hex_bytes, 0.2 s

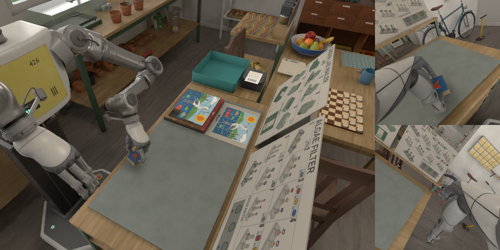R -271 492 321, 0 100 0, 89 0 -46, 104, tips 9 -10 133, 25 112 135, 7 113 135, -11 113 131. L -207 778 590, -19 96 -20, -73 0 69, 28, tips 15 -20 123, 17 -80 124, 7 -47 69, -11 -45 61. Base. Camera 835, 1 70 71, 100 -1 0

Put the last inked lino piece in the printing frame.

8047FB7FE80080080000080080080080080080080080080080080080082980F78D7F4803835E018008008008008008008007F37F58008008008008007FD
